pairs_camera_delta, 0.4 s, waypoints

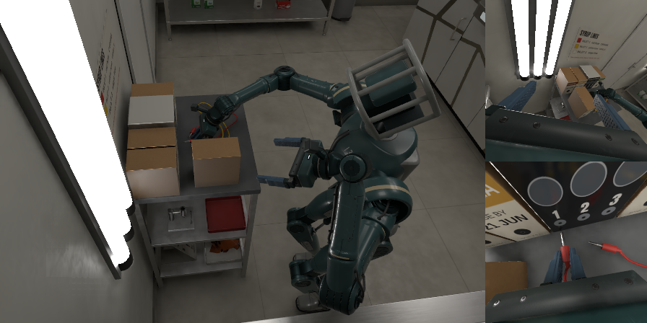R -195 -90 1515, -60 58 55, -14 -76 63, 15. L 70 -3 922, -85 -7 52, 38 -76 52, 110. Base. Camera 1178, 5 -63 -77

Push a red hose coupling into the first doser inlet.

R: position x=-14 y=+1 z=-2 rotation rx=+0.2 ry=+0.3 rz=+0.9 grip=-14 | L: position x=+0 y=+0 z=+0 | base forward=+0 left=+0 turn_left=+0.0
